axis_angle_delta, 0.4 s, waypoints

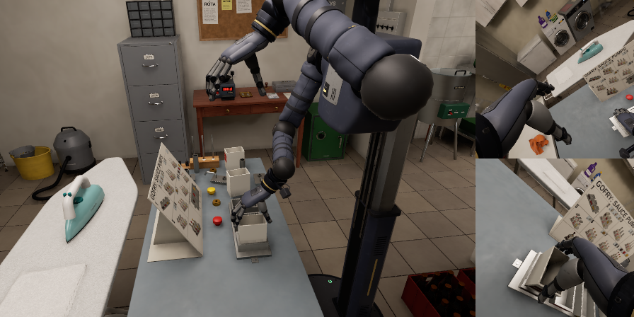R 385 85 119, -1 -1 -100, 100 1 -1, 96, tips 15 -13 123, 21 106 124, 4 106 126, -13 107 122, -29 105 102. L 441 219 611, 0 0 -100, -100 0 0, 96, tips 15 12 123, 21 -106 124, 4 -106 125, -13 -107 122, -28 -104 102. Base. Camera 514 927 807, -9 -88 -46, -99 11 -2

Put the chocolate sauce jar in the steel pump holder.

right position: 0.0 0.0 0.6; rotation: 0.05 -0.07 1.00 0.3; gripper: 8.6; thumb: -0.1 0.9 0.2; index: 0.0 -1.0 0.2; middle: 0.0 -1.1 -0.1; ring: 0.0 -1.1 0.0; little: 0.1 -0.8 0.4
left position: 0.0 0.0 0.0
base: 0.0 0.0 0.0
